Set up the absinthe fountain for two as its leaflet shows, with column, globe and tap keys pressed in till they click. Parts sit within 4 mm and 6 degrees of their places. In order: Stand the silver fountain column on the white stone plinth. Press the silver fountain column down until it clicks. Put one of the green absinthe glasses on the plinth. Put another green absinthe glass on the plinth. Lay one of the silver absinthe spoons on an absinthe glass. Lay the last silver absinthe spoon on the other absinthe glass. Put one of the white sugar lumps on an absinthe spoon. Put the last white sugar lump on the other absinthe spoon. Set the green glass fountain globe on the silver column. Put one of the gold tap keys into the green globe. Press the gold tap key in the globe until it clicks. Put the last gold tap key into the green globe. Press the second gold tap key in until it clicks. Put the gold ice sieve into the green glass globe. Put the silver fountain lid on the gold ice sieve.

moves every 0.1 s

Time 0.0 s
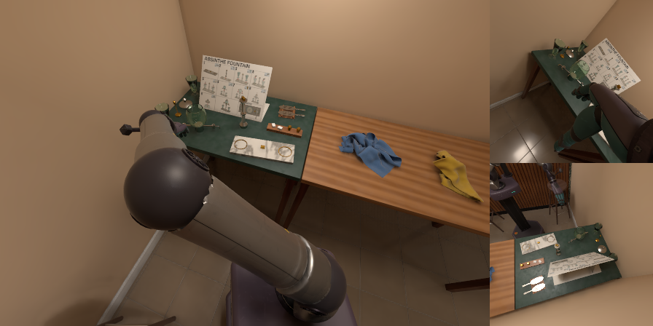C552 R435640380500600500492500600096t515488623i521606624m504606625r487607622l472604602e479552282

R501499499
hold
Ri501500500r500489501l500498501
Ri502500500m501500500r500458494l502476507
Ri502500500m502500500r502437467l506446496
Rm502500500r503450448l507439468
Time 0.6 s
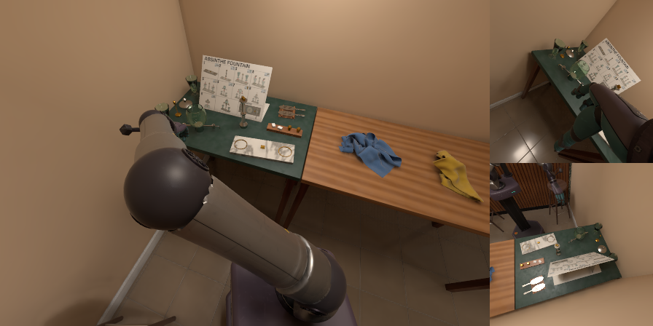C552 R435640380500600500492500600096t515488623i523605624m505606625r487576620l473588608e479552282

Rl505462455
Rl501489465
Rl500500486
Rr500501495l501500495
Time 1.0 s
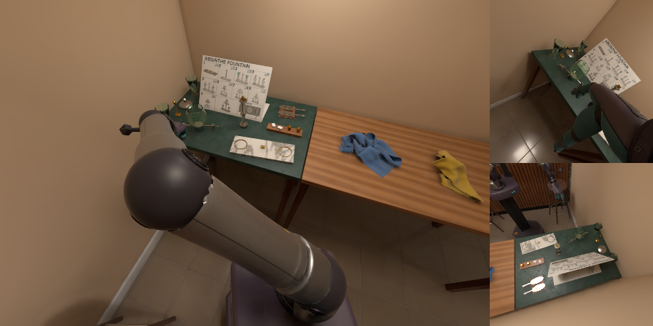C552 R435640380500600500492500600096t515488623i523606624m506606625r490539571l478538563e479552282

Rl501501497 B502502499
Rr500500498l501500499 B505506496
Rr500500499l500501499 B511512492
B517519488
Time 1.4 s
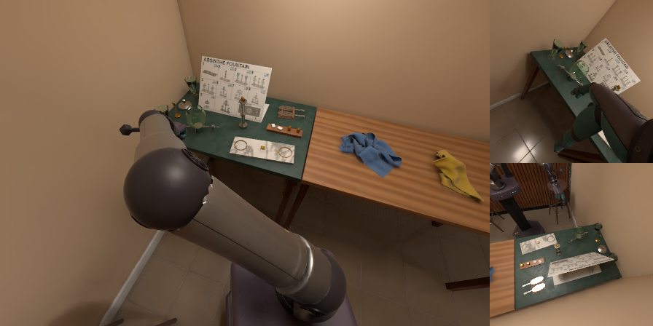C552 R434640380500600500492500600096t515488623i523606624m506606625r490540567l479538561e478552283

B523525484
B528530481
B532535478
B536539474
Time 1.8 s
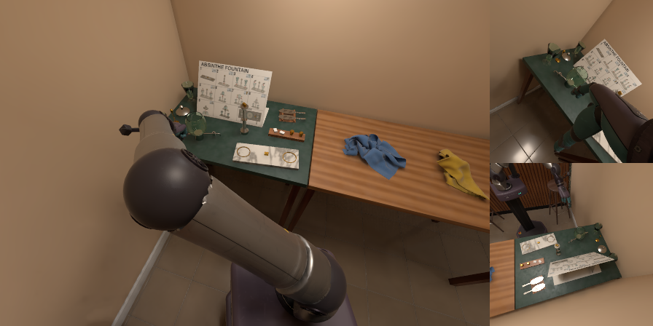C552 R434640380500600500492500600096t515488623i523606624m506606625r490540566l479539560e479552282

B540543472
B543546470
B545548468
B547550467
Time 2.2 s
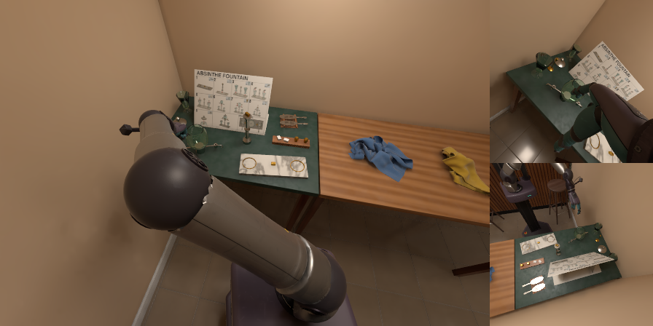C552 R435640380500600500492500600096t515488623i523606624m506606625r490540566l479539560e479552282

B548551467
B549551466
B548551466
B547550467
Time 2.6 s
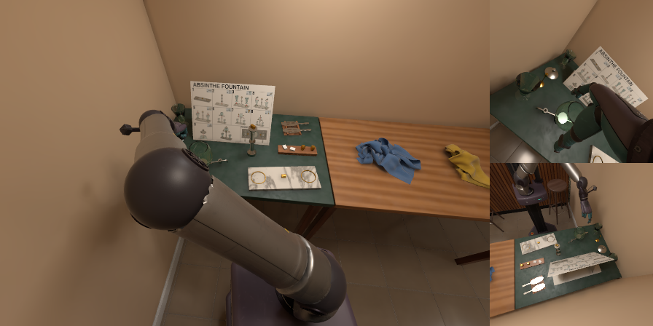C552 R435640380500600500492500600096t515488623i523606624m506606625r490540566l479539560e477552285

B545548469
B542545471
B539542472
B536538475
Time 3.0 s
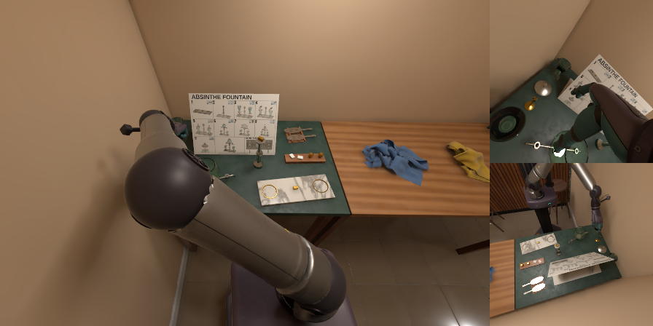C553 R435640380500600500492500600096t515488623i523606624m506606625r490540566l479539560e480552281

B531534478
B526529481
B521523485
B516517489
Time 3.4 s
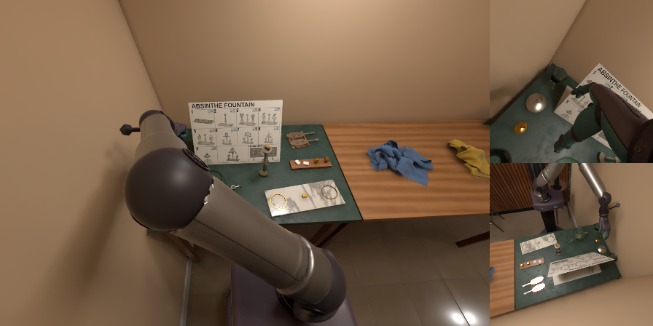C553 R435640380500600500492500600096t515488623i523606624m506606625r490540566l479539560e480551281

B510511493
B505505496
hold
hold
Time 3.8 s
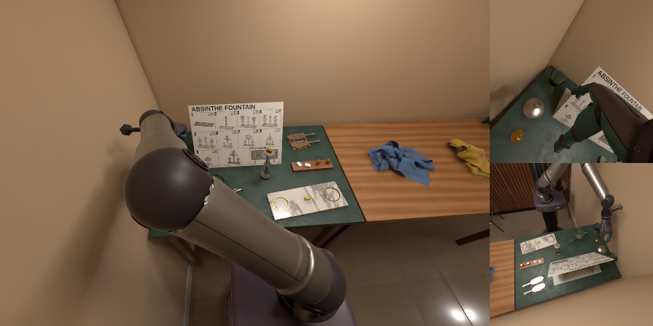C553 R435640380500600500492500600096t515488623i523606624m506606625r490540566l479539560e480551281

hold
hold
hold
hold
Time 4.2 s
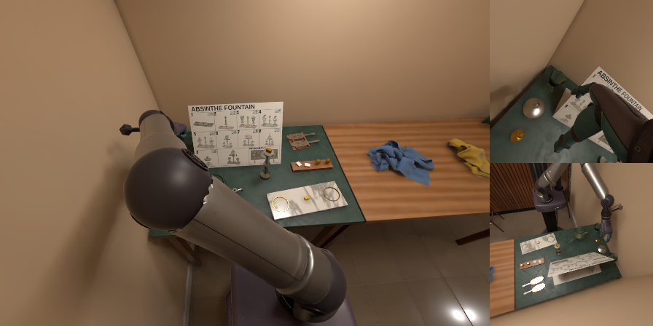C553 R435640380500600500492500600096t515488623i523606624m506606625r490540566l479539560e479552282

R510498499500501500500t500503501i500496501m500496500
R520497500500504500500t500512501i500485501m500488500
R532496500501508500500m500488500
R539495500501513499500t500512500i501489500m500488500
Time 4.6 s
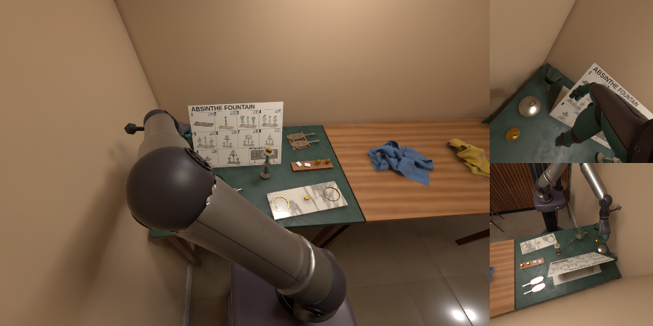C552 R439640380500600500495500600086t515496625i523595626m506598625r490540566l479539560e481550281

R541495500501518498500t500511500i501489500m500488500
R540495500501521498500t500512500i500495500m500488500
R539496500501523498500t500506500i500496500m500495500
R540496500501523498500t500504500i500497500m500496500
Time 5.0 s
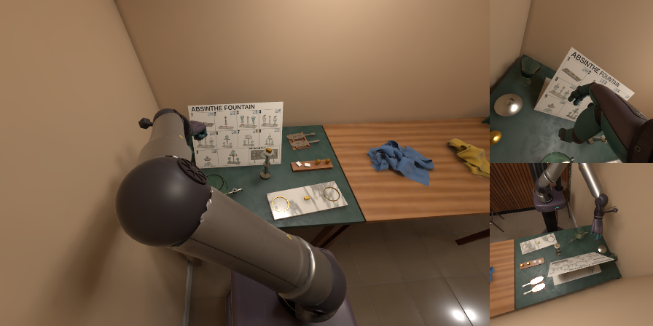C552 R454638381502600501520499598058t515510624i524584626m506583625r490540566l479539560e479551276

R540496501501523497500t500509499i500494499m500495499r500500499l500500499
R539495501500523497500t500502500i500498500m500498500r500500499
R539496501500523497500r499500500
R539496501500523498500r500500501
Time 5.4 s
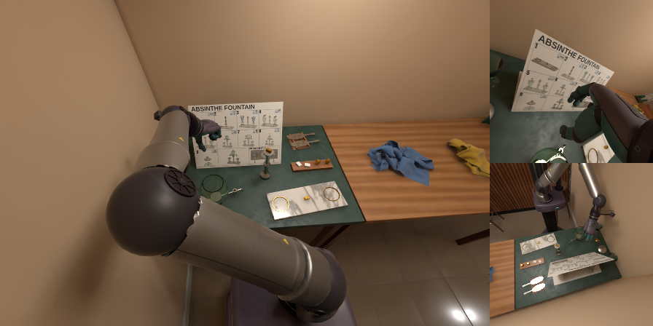C552 R468637381505600500547497588052t515514624i524581625m506580625r490540566l479539559e476553275

R540497501500523498500l500500501
R540497501500523498500
R539497501500523497500
R539497501500523497500
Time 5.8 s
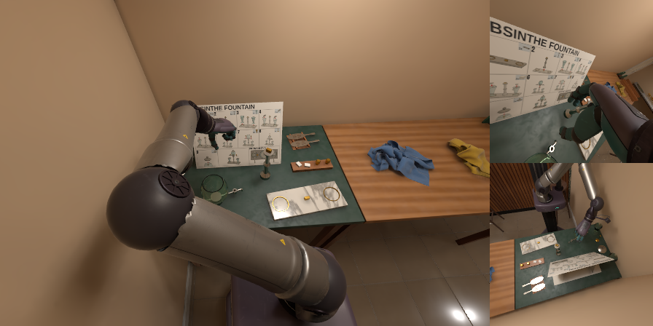C552 R482636382508600499570495572053t515513624i524581626m506581625r490540567l479539560e474557278

R539498500499523498500
R540499500499523498500
R541499501499523498500
R540499501499523498500
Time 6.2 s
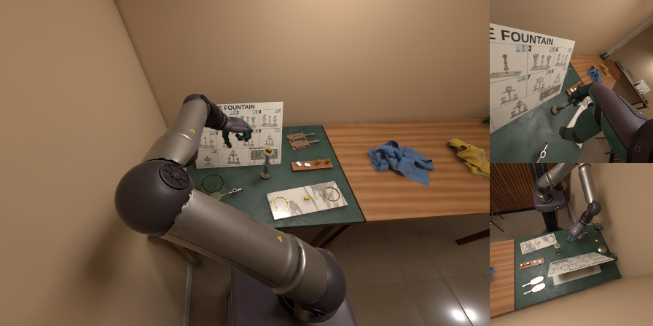C552 R496636382510599495587494549053t515513624i524581626m506581625r490540567l479539560e472560284

R540500501499523498500
R539502501498523498500
R540503501498523498500
R539504501498523498500e501516530
